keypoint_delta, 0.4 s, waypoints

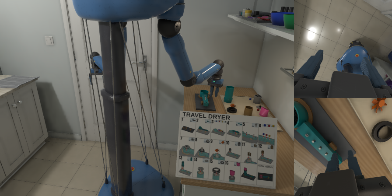R 488 619 1401, 0 100 1, 81 0 -58, 25. L -415 619 1651, 0 100 0, 100 0 9, 94. Base. Camera 1547, 0 42 91, 100 0 0

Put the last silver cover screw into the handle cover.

R549514356513500512485501486 L500500500 B500500500
